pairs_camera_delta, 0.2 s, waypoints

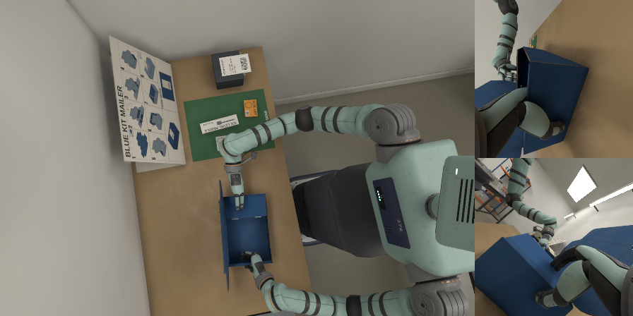R 6 150 1121, 3 68 74, 7 73 -68, 51, tips 13 7 104, 18 70 105, 4 71 105. L 27 378 1141, -58 19 79, 9 98 -17, 5, tips 12 -29 104, 18 -46 104, 3 -46 105. Base. Camera 1209, 2 -16 -99

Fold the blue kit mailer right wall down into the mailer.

R: position x=+0 y=+4 z=+4 rotation rx=+9.5 ry=-0.4 rz=+0.2 grip=+1 thumb thumb_x=+0 thumb_y=+0 thumb_z=-1 index index_x=+0 index_y=+0 index_z=+0 middle middle_x=+0 middle_y=+1 middle_z=+0 | L: position x=+0 y=+1 z=+4 rotation rx=+0.3 ry=-0.4 rz=+0.5 grip=-5 thumb thumb_x=+1 thumb_y=-12 thumb_z=-4 index index_x=+0 index_y=+6 index_z=-2 middle middle_x=+0 middle_y=+4 middle_z=-2 | base forward=+0 left=+0 turn_left=+0.0
